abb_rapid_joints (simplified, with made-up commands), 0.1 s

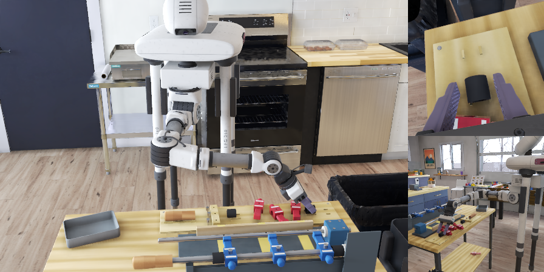R joints 7 88 -95 104 -89 46 -7, 563 489 859, -13 63 -77, 98 21 0, 45. Torso joints 596. Base. Camera 1897 313 1670, -91 -13 -39, -14 99 -2
MoveAbsJ [7.3,88.1,-95.2,104.1,-88.7,45.8,-7.2], v10, fine, tool0;
g_MoveTo 45.1;
Set_torso [596.5];
Set_base [0.0,0.0,0.0];

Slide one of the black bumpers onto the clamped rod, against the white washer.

MoveAbsJ [7.1,87.5,-95.9,103.7,-89.3,45.2,-7.3], v80, fine, tool0;
